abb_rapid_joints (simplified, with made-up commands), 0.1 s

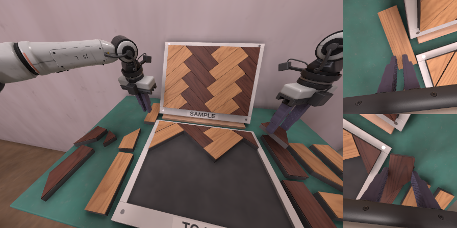R joints 123 49 -117 84 -70 92 10, 508 -333 83, 1 -1 -100, 34 -94 1, 53. L joints 113 35 -104 85 -79 79 34, 574 183 73, 24 -6 -97, -23 -97 1, 13. Torso joints 373. Base. Camera 156 12 374, 79 11 -60, 14 -99 0
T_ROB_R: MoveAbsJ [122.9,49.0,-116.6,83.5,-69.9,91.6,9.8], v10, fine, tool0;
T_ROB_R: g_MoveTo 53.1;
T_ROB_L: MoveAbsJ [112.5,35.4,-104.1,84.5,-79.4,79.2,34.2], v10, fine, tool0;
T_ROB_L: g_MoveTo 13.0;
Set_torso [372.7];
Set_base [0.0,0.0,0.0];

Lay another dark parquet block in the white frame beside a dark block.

T_ROB_R: MoveAbsJ [123.7,49.9,-114.2,94.8,-68.9,91.0,10.6], v500, fine, tool0;
T_ROB_R: g_MoveTo 43.3;
T_ROB_L: MoveAbsJ [110.8,31.4,-105.3,78.5,-83.8,75.7,41.7], v300, fine, tool0;
